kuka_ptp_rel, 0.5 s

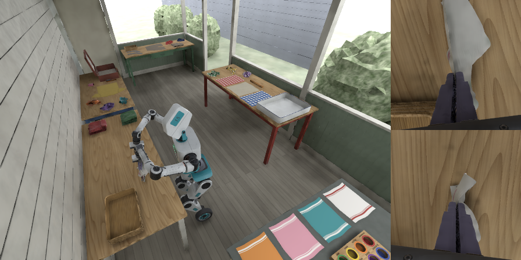R joints 120 41 -110 103 -75 77 -36, 493 -174 157, 18 7 -98, -98 -6 -19, 2. L joints 105 12 -90 88 95 -89 -10, 484 -9 158, 19 -4 -98, -98 -6 -19, 3. Torso joints 285. Base. Camera 295 1222 1506, -21 -74 -64, -95 32 -5

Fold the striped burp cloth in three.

R: PTP_REL {A1 -4.59, A2 -4.81, A3 -0.73, A4 -9.77, A5 -2.98, A6 -3.80, A7 -4.53}
R: GRIP(0.0)
L: PTP_REL {A1 -1.85, A2 -2.22, A3 -3.11, A4 -9.57, A5 -2.72, A6 3.94, A7 -7.42}
L: GRIP(0.3)
SET_torso({t1 -1.0})
